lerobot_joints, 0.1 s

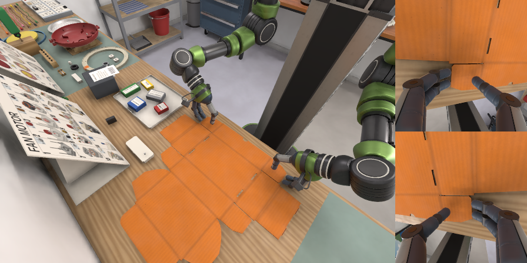R joints 14 -6 95 57 -103 81, 406 -167 824, -1 31 -95, 3 -95 -31, 39, tips 0 -29 146, 12 27 146, -12 27 146. L joints 15 -9 98 57 -101 82, 394 169 824, 1 -31 -95, 3 -95 31, 38, tips 0 28 145, 12 -27 146, -12 -27 146. Torso joints 693. Base. Camera 769 156 1391, -41 -43 -80, -72 69 1
{"right_j1.pos": 14.0, "right_j2.pos": -6.1, "right_j3.pos": 95.2, "right_j4.pos": 56.7, "right_j5.pos": -103.0, "right_j6.pos": 80.5, "right_grip.pos": 31, "right_thumb_x.pos": 0.0, "right_thumb_y.pos": -28.9, "right_thumb_z.pos": 145.6, "right_index_x.pos": 11.5, "right_index_y.pos": 27.0, "right_index_z.pos": 146.5, "right_middle_x.pos": -11.5, "right_middle_y.pos": 27.0, "right_middle_z.pos": 146.4, "left_j1.pos": 15.2, "left_j2.pos": -9.1, "left_j3.pos": 98.1, "left_j4.pos": 57.0, "left_j5.pos": -100.6, "left_j6.pos": 82.0, "left_grip.pos": 30, "left_thumb_x.pos": 0.0, "left_thumb_y.pos": 28.5, "left_thumb_z.pos": 145.1, "left_index_x.pos": 11.5, "left_index_y.pos": -26.9, "left_index_z.pos": 146.2, "left_middle_x.pos": -11.5, "left_middle_y.pos": -27.0, "left_middle_z.pos": 146.2, "t1.pos": 692.6, "forward.pos": 0.0, "left.pos": 0.0, "turn_left.pos": 0.0}

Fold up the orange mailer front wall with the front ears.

{"right_j1.pos": 13.6, "right_j2.pos": -5.8, "right_j3.pos": 93.7, "right_j4.pos": 58.4, "right_j5.pos": -102.3, "right_j6.pos": 80.2, "right_grip.pos": 32, "right_thumb_x.pos": 0.0, "right_thumb_y.pos": -29.2, "right_thumb_z.pos": 145.7, "right_index_x.pos": 11.5, "right_index_y.pos": 27.8, "right_index_z.pos": 146.9, "right_middle_x.pos": -11.5, "right_middle_y.pos": 27.8, "right_middle_z.pos": 146.9, "left_j1.pos": 15.0, "left_j2.pos": -8.9, "left_j3.pos": 96.5, "left_j4.pos": 59.1, "left_j5.pos": -100.0, "left_j6.pos": 81.1, "left_grip.pos": 31, "left_thumb_x.pos": 0.0, "left_thumb_y.pos": 28.7, "left_thumb_z.pos": 145.1, "left_index_x.pos": 11.5, "left_index_y.pos": -27.7, "left_index_z.pos": 146.6, "left_middle_x.pos": -11.5, "left_middle_y.pos": -27.7, "left_middle_z.pos": 146.6, "t1.pos": 692.0, "forward.pos": 0.1, "left.pos": 0.0, "turn_left.pos": 0.0}
